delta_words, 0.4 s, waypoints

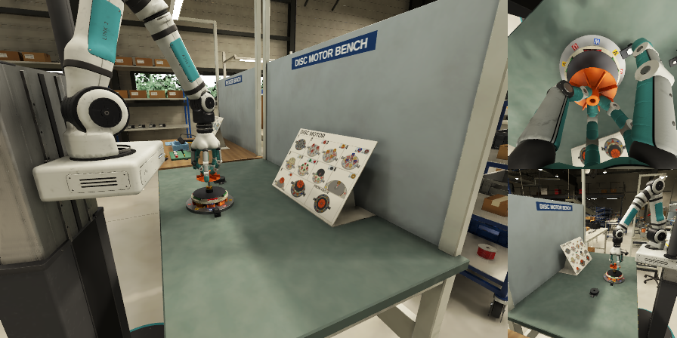R -180 253 836, 0 100 0, 90 0 44, 15, tips 0 -14 144, 90 -29 145, 9 13 145, -9 13 145, -90 -29 145. Base. Camera 389, 0 28 96, 100 1 0

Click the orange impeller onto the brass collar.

R left 1 down 3 tipright 1 close 14t500527479i500500500m484478482r516478481l500500500 B500500500
